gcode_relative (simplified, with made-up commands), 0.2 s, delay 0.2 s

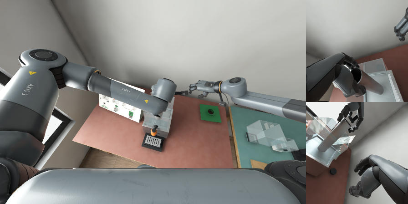R 557 -272 320, 31 7 -95, 47 86 21, 44, tips 16 16 124, 26 77 125, 6 77 125, -13 40 66. L 481 -40 362, 0 -1 -100, -98 -20 1, 54, tips 17 -12 124, 27 -83 125, 6 -82 125, -13 -40 67. Base. Head 0 55. Camera 122 0 842, 57 0 -82, 0 -100 0

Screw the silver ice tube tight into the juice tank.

T1 G91 G1 X0.0 Y0.0 Z0.0 A0.0 B0.0 C0.0 S44.4
T2 G91 G1 X-0.9 Y-0.5 Z0.7 A0.0 B-0.1 C2.8 S54.2
